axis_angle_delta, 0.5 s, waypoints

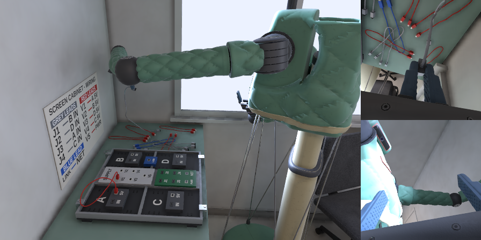R 244 -190 1178, 20 47 86, 98 -15 -14, 110. L 873 87 1197, -25 -17 -95, 56 -83 0, 11. Base. Camera -108 1272 1664, 44 -80 -41, -88 -48 1

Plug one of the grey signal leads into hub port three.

right position: 0.0 0.0 0.0
left position: 0.3 0.8 11.5; rotation: 0.59 -0.81 0.01 10.0; gripper: 0.0
base: 0.0 0.0 0.0
